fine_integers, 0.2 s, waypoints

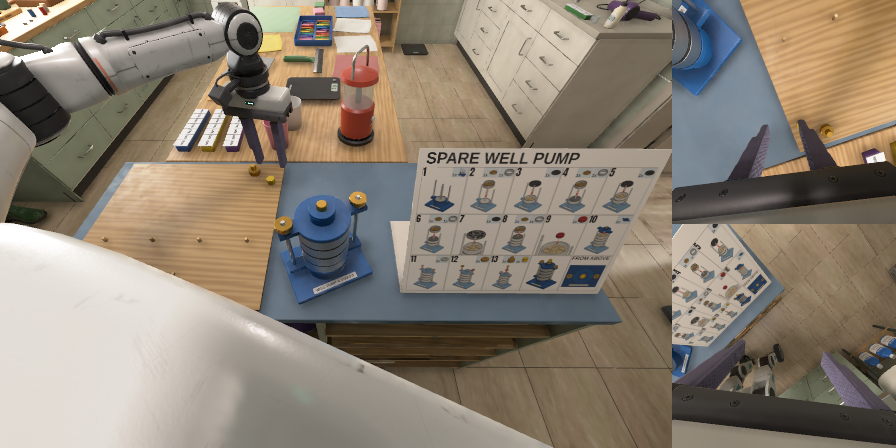R 361 -399 1201, 0 0 -100, -48 -88 0, 128. L 526 359 950, -1 -1 -100, -17 99 -1, 48. Base. Head 23 54. Camera 137 28 1363, 54 23 -81, 39 -92 0
36118,-39942,120094,-30441,7742,22,12800,52558,35938,94953,2622,-31250,110,4788,0,0,0,3982,9497

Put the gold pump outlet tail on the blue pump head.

36116,-39948,120081,-30446,7745,31,12800,54311,40387,92602,5068,-31028,87,4788,-1,3,1,3971,9484
